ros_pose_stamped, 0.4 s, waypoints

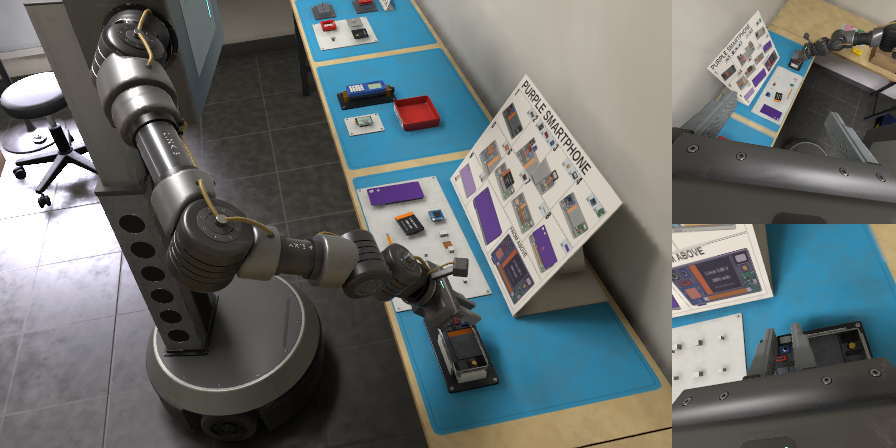R 629 -473 63, 69 14 -71, 20 -98 0, 19. L 395 69 602, 38 -65 -66, -89 -46 -6, 110. Base. Camera 459 -1164 958, -6 72 -69, 100 1 -7
right_pose: {position: {x: 0.6288, y: -0.4729, z: 0.0629}, orientation: {x: -0.921, y: -0.092, z: -0.377, w: 0.040}}
right_gripper: {position: 0.0194}
left_pose: {position: {x: 0.3948, y: 0.0687, z: 0.6025}, orientation: {x: 0.771, y: -0.486, z: 0.365, w: 0.190}}
left_gripper: {position: 0.1100}
base: {forward: 0.0000, left: 0.0000, turn_left: 0.000}

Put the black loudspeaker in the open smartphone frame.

right_pose: {position: {x: 0.6373, y: -0.5509, z: 0.0596}, orientation: {x: -0.919, y: -0.092, z: -0.382, w: 0.039}}
right_gripper: {position: 0.0175}
left_pose: {position: {x: 0.3946, y: 0.0690, z: 0.6022}, orientation: {x: 0.771, y: -0.486, z: 0.365, w: 0.189}}
